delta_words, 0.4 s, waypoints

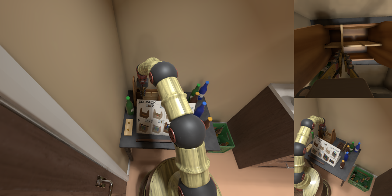R -32 869 701, 0 100 0, 100 0 -3, 5. Base. Camera 1764, 0 80 60, 100 0 0

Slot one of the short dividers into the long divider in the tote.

R down 18 tipaway 0 close 5 B501500500
